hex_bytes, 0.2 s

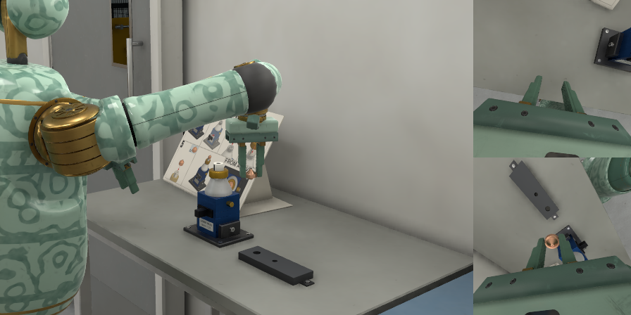R 38 426 1495, 0 100 0, -97 0 -23, 27. L -270 522 1683, 28 93 24, 64 0 -77, 40. Base. Camera 626, 0 25 97, 100 -1 0

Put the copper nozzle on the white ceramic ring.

62989274C7FA80B4E5D8E800800800800800800A26800800800
